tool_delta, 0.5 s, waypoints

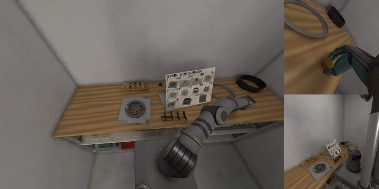R 724 655 391, 0 100 0, 92 0 39, 36, tips 13 15 105, 20 63 105, 5 64 105. Base. Camera 694, 0 76 65, 100 0 0

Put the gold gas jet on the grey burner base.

R500500500500500500487t500507500i500493500m500493500 B500500500
